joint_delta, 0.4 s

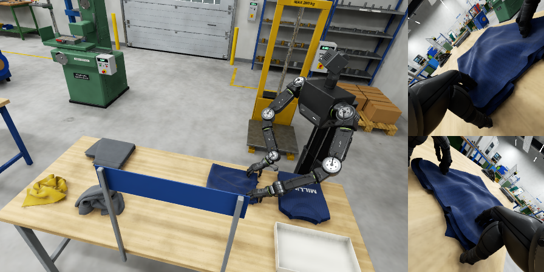R joints 53 -3 -116 65 13 -69 116, 473 63 19, 12 -2 -99, 98 -13 12, 69, tips 12 -1 104, 18 80 105, 3 80 105, -11 80 103, -23 82 89. L joints 37 37 -66 57 93 -19 -43, 569 240 20, 10 -7 -99, -82 56 -12, 70, tips 12 2 105, 18 -80 105, 3 -80 105, -11 -81 102, -23 -78 90. Torso joints 907. Base. Camera 1229 1004 1155, -29 -76 -58, -95 31 7

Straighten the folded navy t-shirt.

R490492499472496517499489t501510501i500495501m500497500r500494500l500495502 L495485515474520494462494t500494501i499504501m500502500r500506500l500502501 B500500500
